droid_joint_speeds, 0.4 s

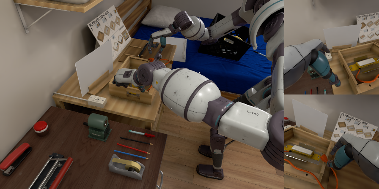R joints 52 34 -42 132 19 -91 64, 609 -49 145, 10 23 -97, 99 -6 9, 14, tips 22 34 154, 23 82 155, 9 54 92. L joints 36 81 -24 120 68 -38 47, 634 362 175, 9 -42 -90, -100 -3 -8, 85, tips 21 14 152, 22 -130 153, 9 -55 93. Torso joints 477. Base. Camera 379 1039 764, 20 -72 -66, -95 -30 4

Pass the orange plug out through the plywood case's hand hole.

[-0.31, 0.03, 0.22, 0.05, -0.07, 0.32, 0.38, 0.89, 0.000, 0.000, 0.000, 0.000, 0.000, 0.000, 0.000, 0.000, 0.000, 0.00, 0.00, 0.00, 0.00, 0.00, 0.00, 0.00, 0.28, 0.000, 0.000, 0.000, 0.000, 0.000, 0.000, 0.000, 0.000, 0.000, -0.002, 0.000, 0.000, 0.000]
